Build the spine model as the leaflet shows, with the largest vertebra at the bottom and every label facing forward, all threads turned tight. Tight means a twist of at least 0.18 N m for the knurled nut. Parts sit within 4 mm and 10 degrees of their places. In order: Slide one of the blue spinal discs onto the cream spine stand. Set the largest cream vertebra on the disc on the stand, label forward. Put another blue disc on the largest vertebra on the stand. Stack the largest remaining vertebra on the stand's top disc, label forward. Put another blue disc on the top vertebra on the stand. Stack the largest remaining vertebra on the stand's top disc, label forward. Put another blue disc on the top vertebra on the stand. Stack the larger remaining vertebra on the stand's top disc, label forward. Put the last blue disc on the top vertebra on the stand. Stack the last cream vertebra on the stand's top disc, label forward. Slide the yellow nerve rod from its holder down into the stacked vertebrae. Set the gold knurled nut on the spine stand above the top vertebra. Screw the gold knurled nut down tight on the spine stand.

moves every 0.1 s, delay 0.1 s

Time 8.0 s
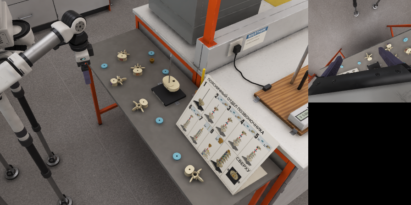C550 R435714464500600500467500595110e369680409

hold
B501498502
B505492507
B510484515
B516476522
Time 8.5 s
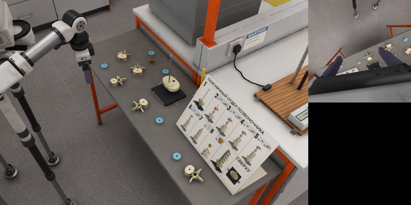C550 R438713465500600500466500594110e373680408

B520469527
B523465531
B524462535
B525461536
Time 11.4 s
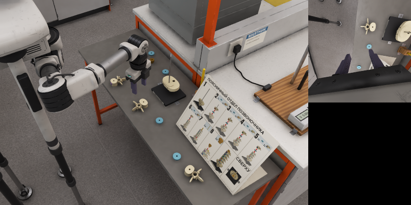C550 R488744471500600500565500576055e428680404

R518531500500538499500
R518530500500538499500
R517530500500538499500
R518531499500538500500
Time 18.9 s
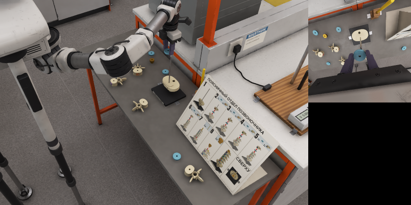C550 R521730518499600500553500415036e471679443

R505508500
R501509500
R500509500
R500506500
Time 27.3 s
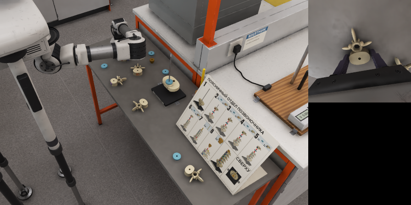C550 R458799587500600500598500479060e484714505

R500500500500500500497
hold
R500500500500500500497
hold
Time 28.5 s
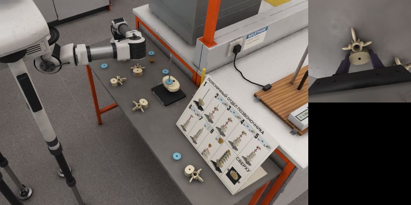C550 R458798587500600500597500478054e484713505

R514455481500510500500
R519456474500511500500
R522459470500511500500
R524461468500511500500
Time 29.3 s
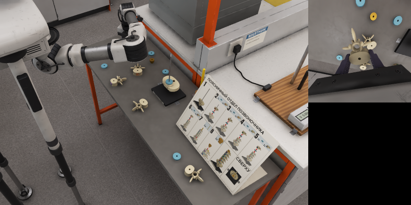C550 R473763566500600500587500451054e485693478

R524461468500510500500
R525461468500510500500
R525463467499511500500
R526466465499511500500
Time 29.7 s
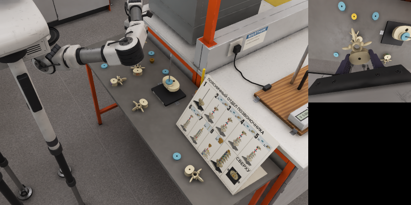C550 R483747553500600501578500438054e480684463

R528469463500511500500e486490470
R529474460500511500500e486495470
R531479458500512500500
R532485458499511500500
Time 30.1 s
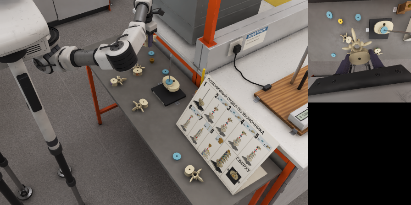C550 R495733537500600500567500426054e475680450

R532490458499511500500
R526495465500508500500
R519499474500506500500
R510500487
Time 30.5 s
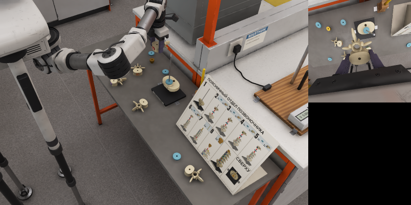C550 R508729521500600500555501417054e469679440

hold
R500500500
hold
hold
hold
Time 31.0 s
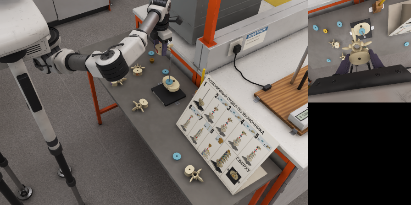C550 R510729517500600500553500415054e468680438

hold
R513501500500501500496
R525502500500501500509
R530504500500500500500
R527504501
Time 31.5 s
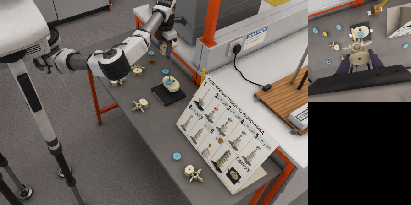C550 R518730518499600500553500415054e471681442

R517506500
R506507500
R501508500
R500508500
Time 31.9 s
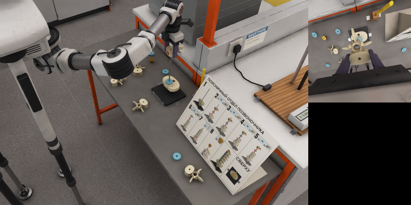C550 R523732518500600500553500415054e473682444

R500506500
hold
hold
hold
R500509500501500498500
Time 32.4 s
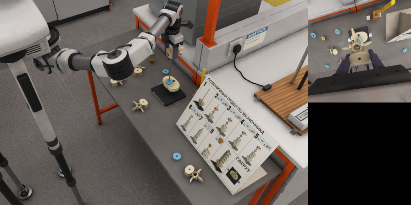C550 R523734518500600500553500415054e473683443

R500518500502500496500
R501519500506500491500
R501512501509500487500
R501508500510500484500
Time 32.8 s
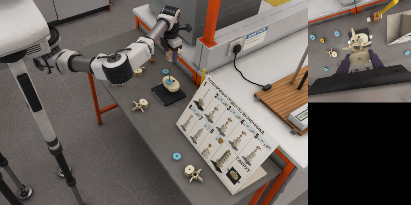C550 R523740518506600504553500415054e471686439

R501508500509500484500
R501508500509500484500
R501508501510500485500
R501508500510500485500
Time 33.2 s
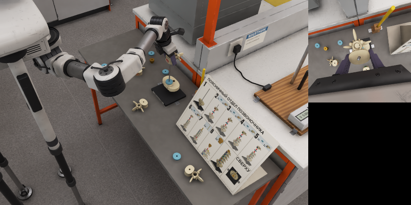C550 R524743518529594517553499415054e465690428

R501508500510500484500
R501508500510500484500
R501509500510500485500
R501517500508500487500
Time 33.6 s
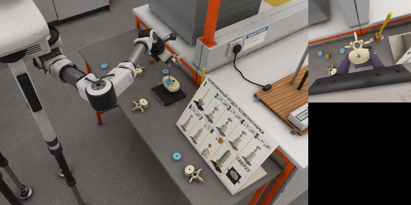C550 R524747518549582530553500415054e458698419

R501527500506500490500
R500539500
R500547500500500499500
R500546500499500501500
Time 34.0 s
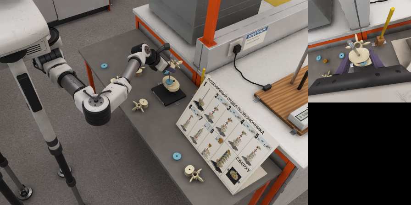C550 R524757519560571537553500415054e454711414

R499538500
R499526499
R500516499
R500508500
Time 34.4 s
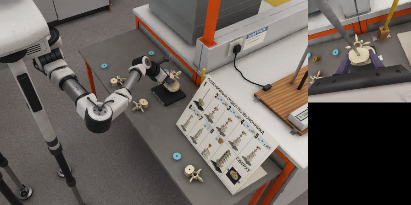C550 R524773519559571537553500415054e454722415

R500504500500500501513
hold
hold
hold
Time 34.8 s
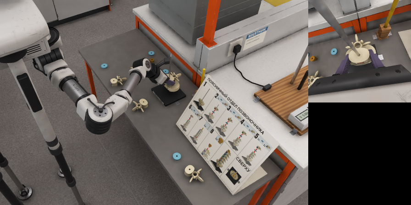C550 R524776518559572537553501415054e454724415

hold
hold
hold
hold
R491491495
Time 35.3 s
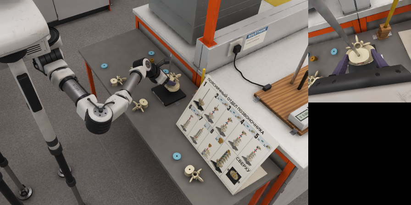C550 R524775518559572537553501415067e454724415

R480481489499500500500e487483487
R469474484498500503500e483471484
R466475486496499507500
R481484509494499510500
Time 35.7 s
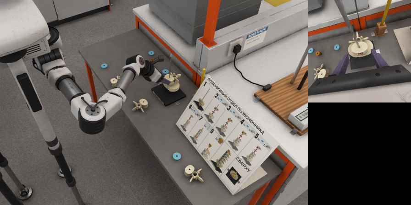C550 R515767514557574535553500415067e449717411

R500495536493499511500
R511502552493500511500
R512502553494500510500
R512501551494499510500
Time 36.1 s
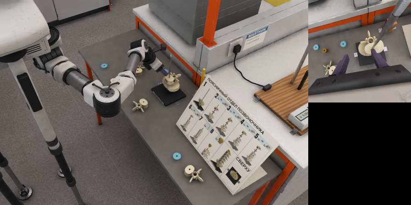C550 R515765528545585528553500415067e462708422

R512504551494499510497
R511514548493500510500
R510525543493500510496
R508536535494499510500
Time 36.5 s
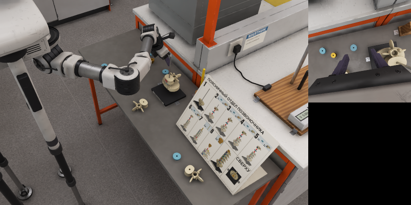C550 R519769548531593520554500416067e479706447

R505542526494499509500
R503539515495500507497
R501531506497500506500
R500517501499500503497
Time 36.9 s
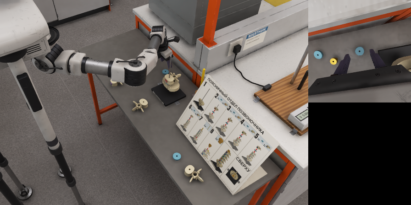C550 R521785558519597512555500416060e484713465

hold
R499500500500500500497
R500499500
hold
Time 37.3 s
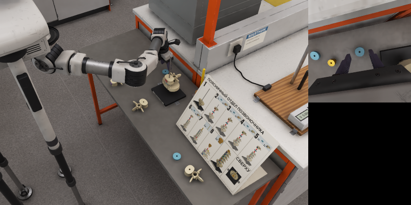C550 R521788558517598511555500416054e485715467

hold
hold
R499513501
R499525501
R499527501
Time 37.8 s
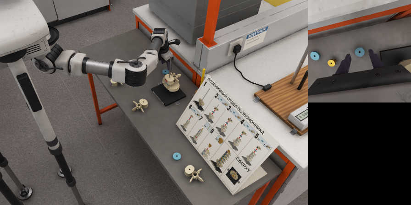C550 R521789558517598511555500416054e485716467

R500520500
R500512500
R500506500
hold
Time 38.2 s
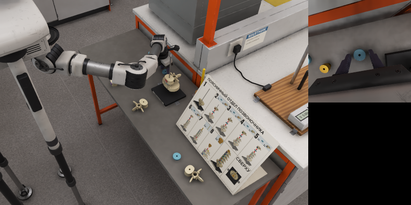C550 R521798559517598511555500416054e484721468

hold
R500499500500500499497
hold
R500500500500500500500
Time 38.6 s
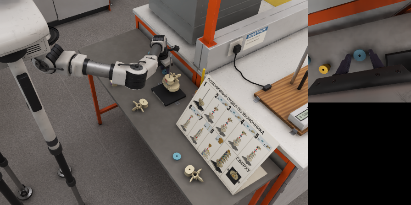C550 R521799559517598511555500416054e484721468

R500500500500500501497
R500500500500500500497
R500500500500500500497
R500500500500500500497
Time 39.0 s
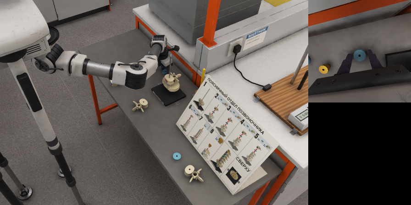C550 R521799559517598511555500416048e484721468

R500500500500500500497
R500500500500500500497
R500500500500500500497
R500500500500500500497
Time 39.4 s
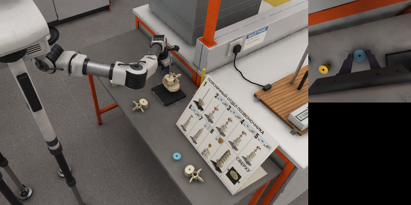C550 R521799559517598511555500416042e484721468

R500500500500500500497
R500500500500500500497
R500500500500500500497
R500500500500500500497
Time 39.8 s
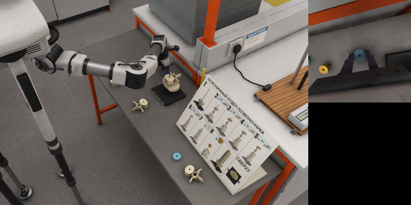C550 R521799559517598511555500416036e484721468

hold
R500500500500500500497
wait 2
R499487499
R497473496
R492462489
R486459482
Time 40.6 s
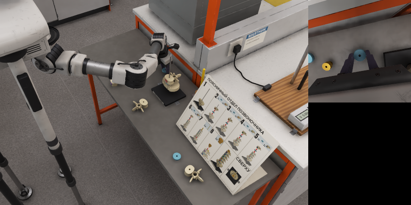C550 R520793558517598511555500416036e484718467

R481461474
R477466469
R476468466500501500500
R476468466
